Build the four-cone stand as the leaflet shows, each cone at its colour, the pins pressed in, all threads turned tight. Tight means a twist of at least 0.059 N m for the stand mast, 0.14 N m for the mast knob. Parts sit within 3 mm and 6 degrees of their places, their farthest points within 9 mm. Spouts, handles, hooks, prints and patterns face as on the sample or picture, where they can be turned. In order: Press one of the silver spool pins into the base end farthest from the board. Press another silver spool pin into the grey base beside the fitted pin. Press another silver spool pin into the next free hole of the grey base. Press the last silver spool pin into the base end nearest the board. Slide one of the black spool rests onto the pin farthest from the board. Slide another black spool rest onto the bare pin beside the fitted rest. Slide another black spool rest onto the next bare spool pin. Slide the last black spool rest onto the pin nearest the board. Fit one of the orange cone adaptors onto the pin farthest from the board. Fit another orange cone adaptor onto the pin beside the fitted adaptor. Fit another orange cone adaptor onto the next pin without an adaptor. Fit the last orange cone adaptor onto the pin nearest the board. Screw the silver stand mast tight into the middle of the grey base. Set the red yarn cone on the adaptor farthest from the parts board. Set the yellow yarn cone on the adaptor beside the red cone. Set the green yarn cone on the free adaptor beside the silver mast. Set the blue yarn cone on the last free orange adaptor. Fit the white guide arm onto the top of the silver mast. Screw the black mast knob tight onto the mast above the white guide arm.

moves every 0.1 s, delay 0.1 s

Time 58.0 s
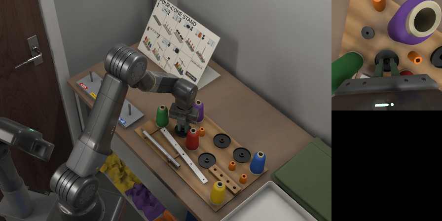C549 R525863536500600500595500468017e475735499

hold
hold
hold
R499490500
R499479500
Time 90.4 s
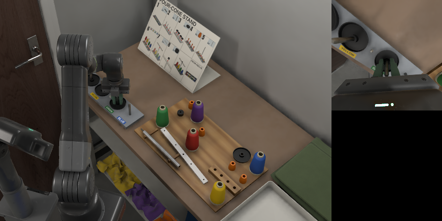C549 R456861571500600500600500494022e436733512

hold
hold
hold
R500490499
R500478499
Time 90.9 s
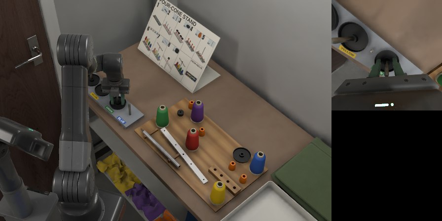C549 R456860571500600500600500494033e435733512

R500464499
R501454499500502500500
R507449496500508500500
R516451491500514500500
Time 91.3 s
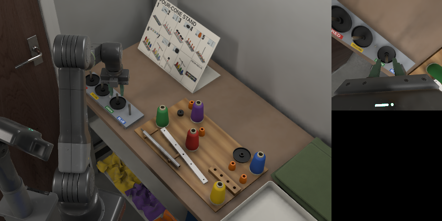C549 R457842571500600500599500489033e435725501

R530463483500517501500
R541476478500517501500
R547487475499517500500
R549493473499518499500
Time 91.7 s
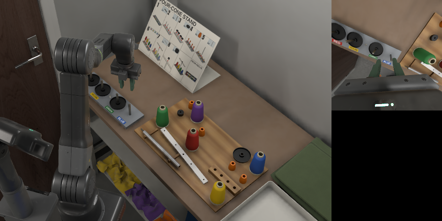C549 R473830562500600500593501464033e441720492

R549499473500518500500
R549502473500518500500
R549503473500518499500
R549503473500517499500
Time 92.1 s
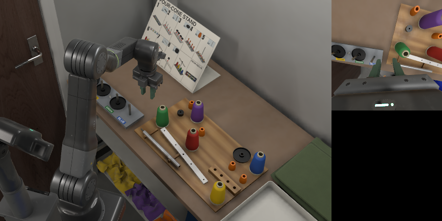C549 R494830551500600500580500440033e450720488

R548503473500517500500
R548503473500518500500
R549503473500518499500
R549503473500517499500
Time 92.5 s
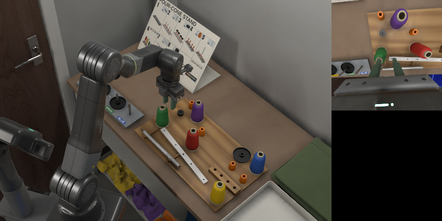C549 R516832540500600501562501421033e460722486

R548503473499517499500
R548503474499518500500
R548503474500518500500
R548503473500518499500
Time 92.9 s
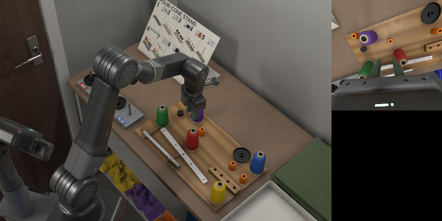C549 R537834529499600500539500408033e472726485

R548503473500517499500
R548503473500517499500
R548506473500518500500
R547508474500518500500
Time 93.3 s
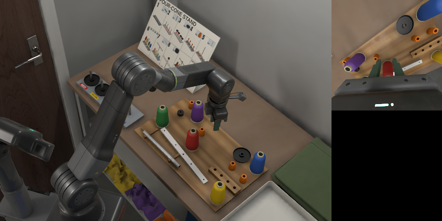C549 R558836517499600500513500401033e485732483

R546513475500517499500
R543518476500517499500
R536526479500517499500
R528532484500515499500
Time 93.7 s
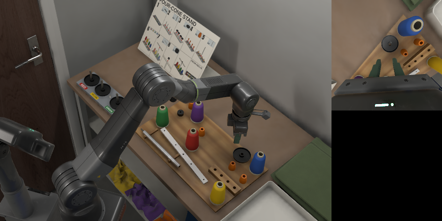C549 R577844507500600500487500401033e499742482

R516530491500509500500
R506523496
R499512499
R498503499500500499500
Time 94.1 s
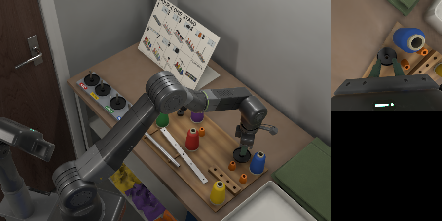C549 R582855505499600500479500402033e505748483

hold
R499499500
hold
hold
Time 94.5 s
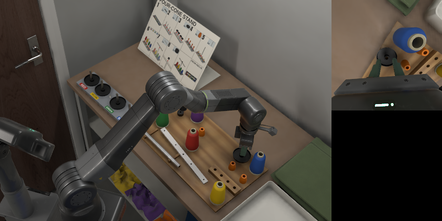C549 R582855505500600500479500402033e505748483

R498499500
R497499500
hold
hold
hold
